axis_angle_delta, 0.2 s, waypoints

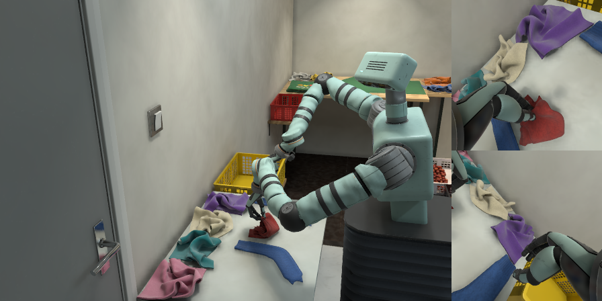R 509 -182 232, 0 0 -100, 100 9 0, 27, tips 13 20 104, 18 59 105, 3 59 105. L 487 33 174, -44 -7 -89, -89 -11 45, 0, tips 10 -34 105, 14 -46 106, 3 -46 105. Base. Camera 160 1434 997, 29 -89 -36, -95 -30 -3

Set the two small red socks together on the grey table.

right position: 0.0 0.0 0.0; gripper: 2.7; thumb: 0.0 0.1 0.1; index: 0.0 0.0 0.0; middle: 0.0 0.1 0.0
left position: 1.3 0.2 -0.8; rotation: -0.02 0.97 -0.25 3.2; thumb: 0.5 -2.5 -1.1; index: 0.3 1.6 -0.7; middle: 0.1 0.6 -0.3
base: 0.0 0.0 0.0
